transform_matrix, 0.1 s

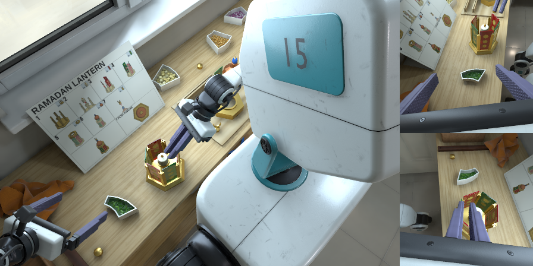R 360 43 200, 13 62 -77, 98 -20 1, 12. L 384 330 243, 28 -61 -74, -91 -41 0, 128. Base. Camera 18 248 978, 37 -35 -86, -69 -72 0
right matrix: 0.149 0.980 0.131 0.360 0.756 -0.199 0.624 0.043 0.638 0.006 -0.770 0.200; gripper: 0.012
left matrix: 0.306 -0.910 0.278 0.384 -0.675 -0.414 -0.611 0.330 0.672 -0.001 -0.741 0.243; gripper: 0.128
base: 0.000 0.000 0.000

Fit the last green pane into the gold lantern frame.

right matrix: 0.126 0.986 0.107 0.381 0.770 -0.165 0.617 -0.002 0.626 0.005 -0.780 0.204; gripper: 0.016
left matrix: 0.307 -0.910 0.278 0.384 -0.675 -0.414 -0.611 0.330 0.671 0.000 -0.742 0.243
